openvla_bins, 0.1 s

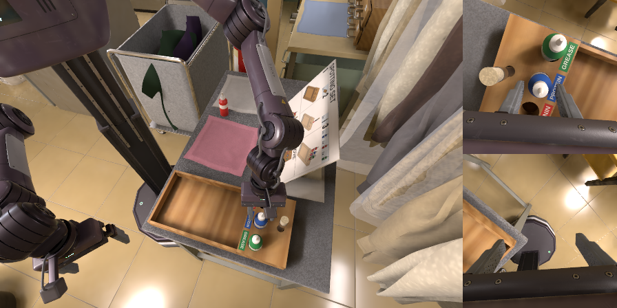R -310 233 495, 6 56 83, -85 46 -25, 110. L 86 177 603, 5 76 65, -100 0 7, 49. Base. Camera 701, -6 -56 -83

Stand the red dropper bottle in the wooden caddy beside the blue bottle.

128 128 128 128 128 128 255 126 114 125 132 133 137 152 128 128 128
